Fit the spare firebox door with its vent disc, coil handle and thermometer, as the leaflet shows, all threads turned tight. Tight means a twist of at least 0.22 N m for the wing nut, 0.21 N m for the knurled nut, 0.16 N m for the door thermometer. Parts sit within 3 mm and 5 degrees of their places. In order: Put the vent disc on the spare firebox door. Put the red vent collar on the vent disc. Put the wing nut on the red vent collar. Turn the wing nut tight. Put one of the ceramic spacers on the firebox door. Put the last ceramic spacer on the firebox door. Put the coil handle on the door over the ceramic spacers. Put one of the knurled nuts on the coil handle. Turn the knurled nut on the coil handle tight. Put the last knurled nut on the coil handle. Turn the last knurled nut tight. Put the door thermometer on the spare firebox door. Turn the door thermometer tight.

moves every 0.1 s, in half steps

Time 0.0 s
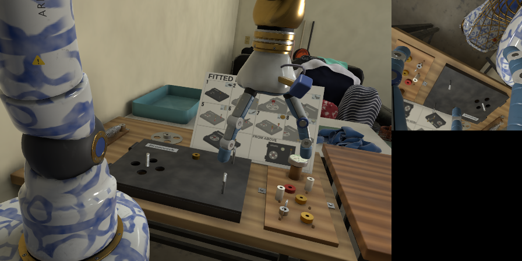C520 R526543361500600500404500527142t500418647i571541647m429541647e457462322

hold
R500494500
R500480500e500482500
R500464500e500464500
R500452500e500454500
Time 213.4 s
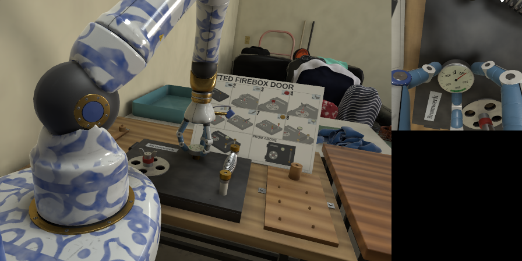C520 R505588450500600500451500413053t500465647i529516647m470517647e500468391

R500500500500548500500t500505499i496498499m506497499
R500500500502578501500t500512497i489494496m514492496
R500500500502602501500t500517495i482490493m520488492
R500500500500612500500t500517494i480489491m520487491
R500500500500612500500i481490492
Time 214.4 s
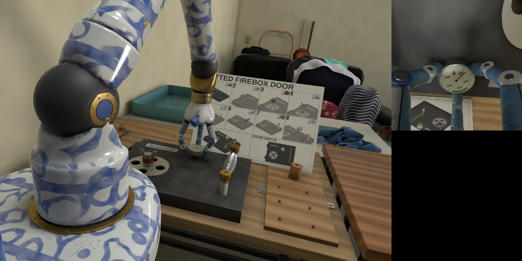C520 R505589450500600500423500564049t500468646i527516646m472518647e486465398

R501498498500614500500e462498518
R501498498500614500500
R501498498500614500500
R501498498500614500500
R501498498500614500500
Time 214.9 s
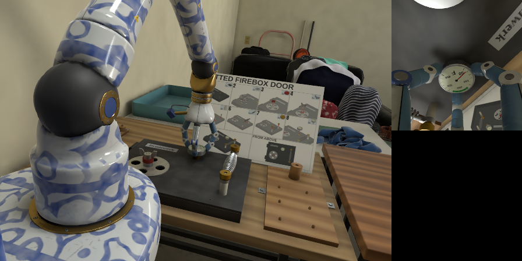C520 R505589450500600500517500599049t500468646i527516646m472518647e477465402

R501498498500614500500
R502498497500612500500
R502498497500614500500
R502498497500614500500
R500498497500614500500
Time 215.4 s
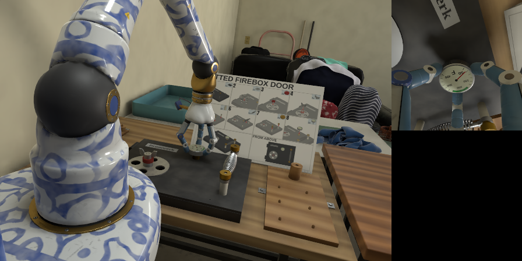C520 R505589450499600500597501525049t500467646i528515646m472517646e469467406

R500498497500614500500
R500498497500614500500
R500498497498612499500i480491492m518486492
R500498497498612499500e457518519
R500500497500614500500
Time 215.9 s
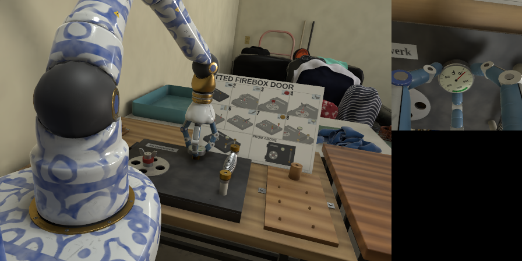C520 R505589450500600500570500429049t500467646i527516646m472517646e460471411

R500498497500612500500
R500498497500614500500
R498500499500614500500
R498498499500610500500
R498498499499588502500
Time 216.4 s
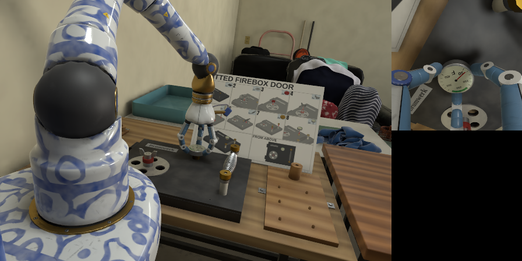C520 R505589450500600501477501403049t500467646i527516646m471517646e451476415

R498498499499564502500
R500498500500536500500
hold
hold
R500498500500498500500t500512496i486493495m515490494
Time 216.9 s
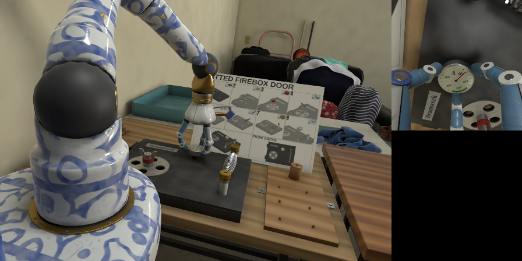C520 R505589450500600500456500410049t500467646i527516646m471517647e449478416

R500496500500496500500t500504499i495497499m505497499
Rt500499500i501500500m499500500
R498498499500494500500t500499500i501500500m499501500
R498500499500478500500t500498500i501501500m499501500
R500500500500456500500t500498500i502501500m499501500
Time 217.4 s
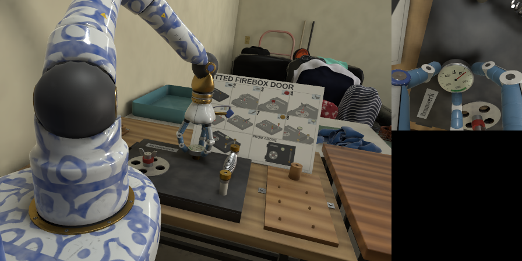C520 R505589450500600500467500406054t500464647i529518647m470518647e449477416

R500500500500424500500t500495500i505503500m496502500
R500500500498398499500i506502500
R500500500498388499500i504502500
R500500500500386500500e528482487
R500500500500384500500
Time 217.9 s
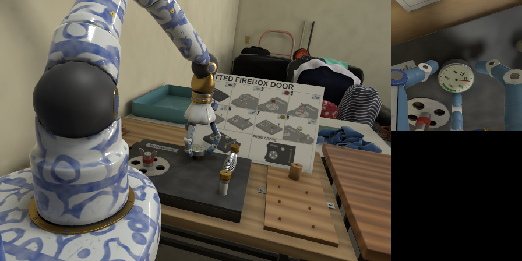C520 R505589450500600500557500418064t500460647i534520647m466520647e456472412

R501500498500386500500
R500498500500386500500
R500498500500386500500
R500500500500388500500
R500500500500390500500
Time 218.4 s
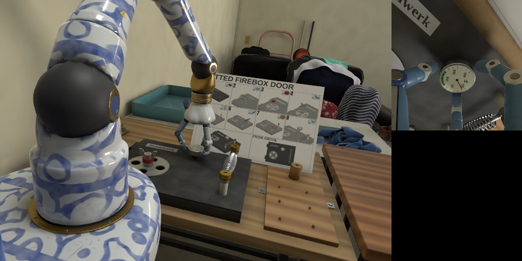C520 R505589450500600500600500508064t500460647i534520647m466520647e465468408

R500498500500410500500
R500498500500434500500
R500500500499464502500
hold
hold
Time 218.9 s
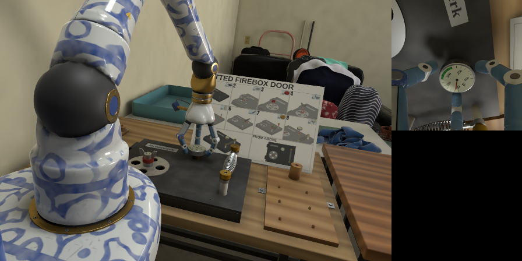C520 R505589450500600500588500548064t500460647i534520647m466520647e470467406

hold
R500498500t500505500i496497500m505497500
hold
Rt500505500i496497500m505497500
Rt500505500i496497500m505497500
R500502500t500505500i495497500m505497500
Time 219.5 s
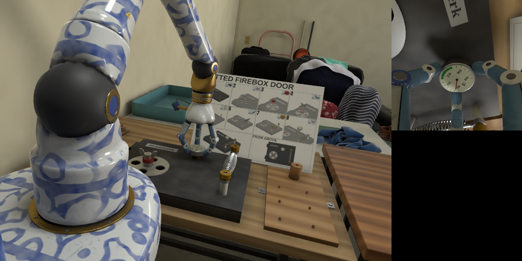C520 R505589450500600500588501547053t500466647i530517647m471517647e470467406

R498502499501504498500t500501500i499499500m502499500
R498500499500520500500t500506498i492496497m509495497
R500500500500542500500t500512496i484491494m516490493
R500502500500568500500t500516494i479488491m521487490
R500500500500590500500i480489492m520488491
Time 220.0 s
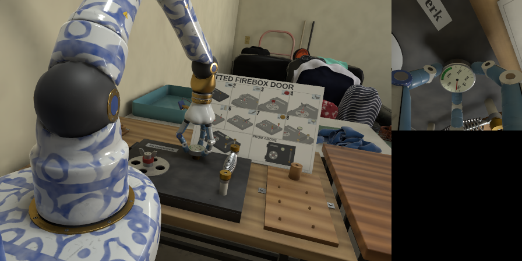C520 R505589450500600500599500512049t500468646i529516646m473516646e467467407

R500500500500598500500
R500500500500600500500i479490492m519488492
R500500500500600500500
R500500500500600500500
R500500500500600500500
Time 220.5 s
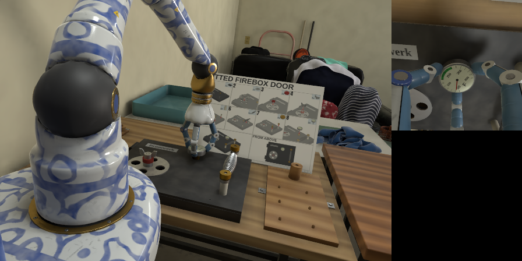C520 R505589450500600500569500428049t500468646i529516646m473516646e460471411

R501500498500598500500e463520517
R501500498500588500500
R500500500500576500500
R500500500500566500500
R501500498500558500500
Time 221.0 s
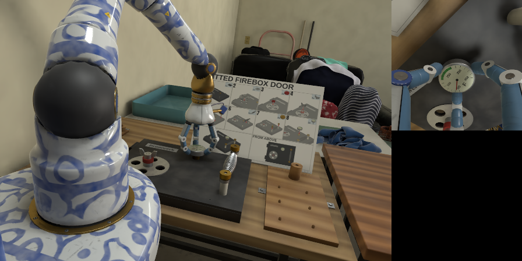C520 R505589450500600500504500400049t500468646i529515646m473516646e453475414

R501500498500550500500
R501500498500542500500
R501500498500534500500i478493492m518487492
R501500498500526500500
R501500498500516500500
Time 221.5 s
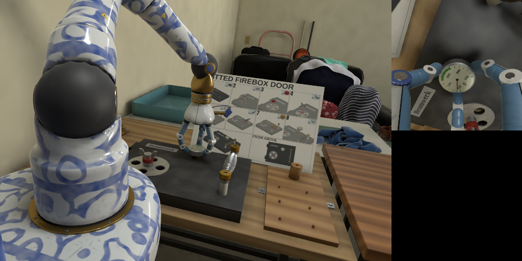C520 R505589450500600500473500404049t500468646i530514646m474518646e450477416

Ri477494492m516485492
hold
Ri477496492m515483492
R501500498500500500500t500511497i482497495m513489495
R501498498500498500500t500504499i494499499m504496499
R501498498500494500500t500499500i501500500m500501500
R501498498500492500500t500499500m499501500
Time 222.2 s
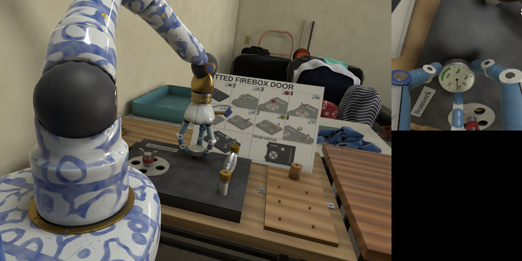C520 R505589450500600500473500404051t500467646i531514647m473518647e450477416

R501494498500492500500t500499500i502501500m499501500
R501474498t500498500i502501500m499501500
R500450497t500495500i504503500m494503500
R497428495t500490500i507506500m490504500
R495414491t500492500i506506500
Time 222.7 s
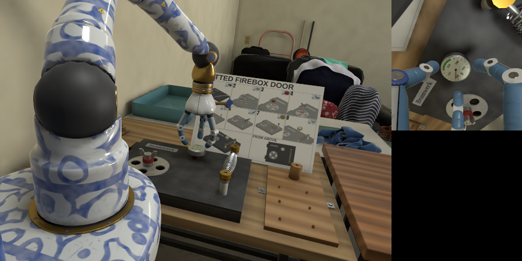C520 R505579449500600501478501403064t500460647i535517647m467522647e448471411

R491410480i504505500m494501500
R487416472
R487432472
R489452478i500501500
R494474488
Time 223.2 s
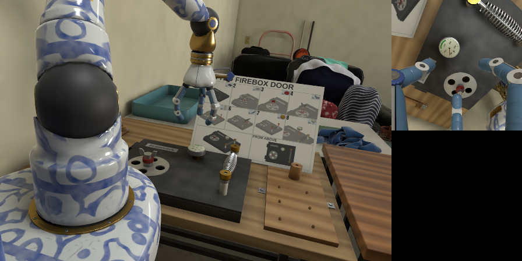C520 R502560443500600501478501403074t500455647i539522647m461523647e445460398

R498490496
hold
hold
hold
hold
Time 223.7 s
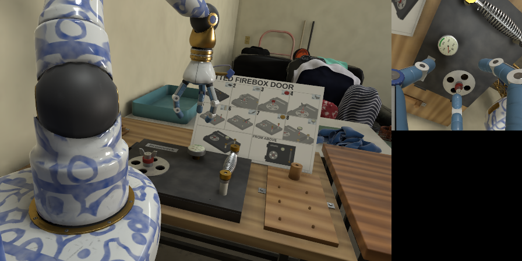C520 R502559443500600500478500403074t500455647i539522647m461523647e445460397

hold
hold
hold
hold
hold
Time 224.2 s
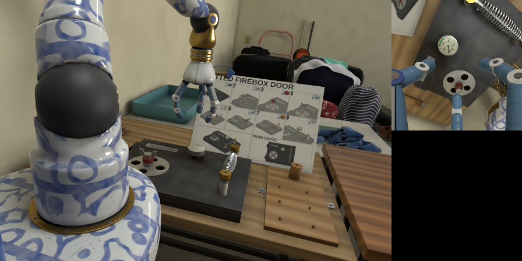C520 R502559443500600500478500403074t500455647i539522647m461523647e445460397

hold
R500500500
done
